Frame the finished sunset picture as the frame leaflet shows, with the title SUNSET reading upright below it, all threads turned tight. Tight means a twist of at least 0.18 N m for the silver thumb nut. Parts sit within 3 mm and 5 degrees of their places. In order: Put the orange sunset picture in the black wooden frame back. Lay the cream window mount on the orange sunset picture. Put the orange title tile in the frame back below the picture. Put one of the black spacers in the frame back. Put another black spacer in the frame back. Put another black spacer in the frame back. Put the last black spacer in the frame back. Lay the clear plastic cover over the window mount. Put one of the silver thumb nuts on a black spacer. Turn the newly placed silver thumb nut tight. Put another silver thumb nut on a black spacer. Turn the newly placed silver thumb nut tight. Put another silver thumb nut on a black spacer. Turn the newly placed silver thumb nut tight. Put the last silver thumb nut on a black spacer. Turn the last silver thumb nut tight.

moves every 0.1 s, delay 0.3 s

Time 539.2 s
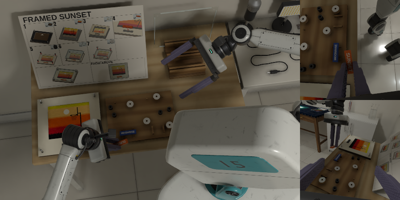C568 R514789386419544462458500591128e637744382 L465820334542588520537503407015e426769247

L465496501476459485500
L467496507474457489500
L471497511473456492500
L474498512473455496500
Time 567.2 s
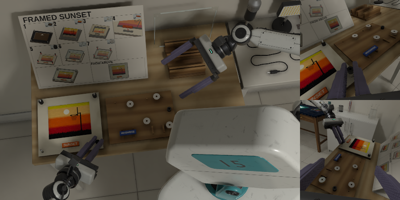C568 R514789386419544462458500591128e637744382 L452820342535555576591500458015e425755221

L500506500
L500506499
L500505500
L500506500
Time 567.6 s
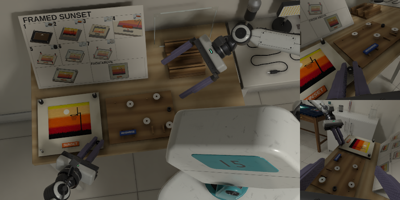C568 R514789386419544462458500591128e637744382 L452823342535555576591500458015e426757222

L500506500
hold
hold
hold
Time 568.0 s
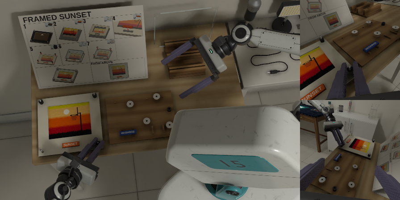C568 R514789386419544462458500591128e637744382 L452825342535555576591500458015e426758222

L500500500500500500509
hold
hold
hold
hold
